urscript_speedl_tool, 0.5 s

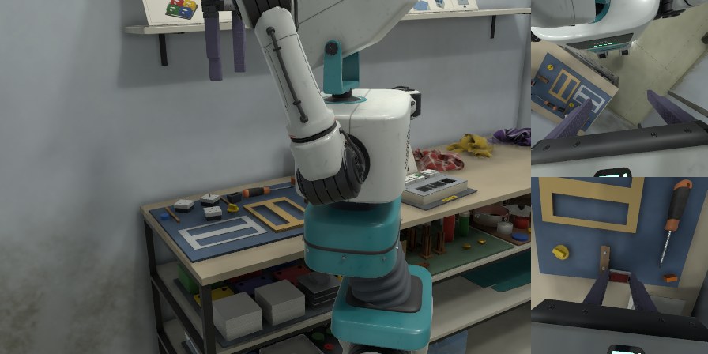R 149 554 1692, 0 100 0, -43 0 90, 46. L -82 117 1098, 0 100 0, -30 0 -95, 128. Base. Camera 634, -1 31 95, 100 4 0

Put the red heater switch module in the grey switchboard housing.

speedl(in_tool([-0.214, -0.060, -0.041, -0.01, 0.00, -0.10]), a=5) # right
rq_move(183) # right
speedl(in_tool([0.000, 0.000, 0.000, 0.00, 0.00, 0.00]), a=5) # left
rq_move(0) # left
set_base([0.000, 0.000, 0.000])
